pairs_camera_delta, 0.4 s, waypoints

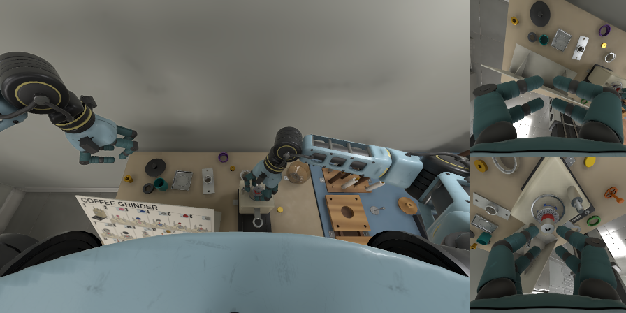R 73 114 584, -26 65 71, 70 63 -32, 25, tips 18 -21 131, 19 21 131, -19 20 131, -19 -20 131. L -298 -4 452, 0 47 88, 94 -30 16, 11, tips 19 14 109, 19 -13 109, -19 -13 109, -19 13 109. Base. Head 0 62. Camera 1524, 0 -47 -88

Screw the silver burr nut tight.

R: position x=+15 y=+5 z=-2 rotation rx=+4.1 ry=-28.6 rz=-58.4 thumb thumb_x=+0 thumb_y=+0 thumb_z=+0 index index_x=+0 index_y=+1 index_z=+0 middle middle_x=+0 middle_y=+0 middle_z=+0 ring ring_x=+0 ring_y=+0 ring_z=+0 | L: position x=+0 y=+0 z=+0 rotation rx=+0.0 ry=+0.0 rz=+0.0 grip=-1 thumb thumb_x=+0 thumb_y=+0 thumb_z=-1 index index_x=+0 index_y=+0 index_z=+0 middle middle_x=+0 middle_y=+0 middle_z=+0 ring ring_x=+0 ring_y=+0 ring_z=+0 | base forward=+0 left=+0 turn_left=+0.0 | head pan=-0.1 tilt=+0.0
